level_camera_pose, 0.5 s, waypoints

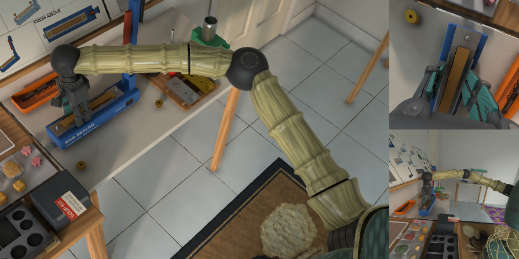R -253 1092 831, 0 100 0, -72 0 70, 46. Base. Camera 1172, 8 81 59, 99 -10 0
R437773458500600500428500570046 B500500500

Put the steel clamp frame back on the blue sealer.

R437773458500600501429500570057
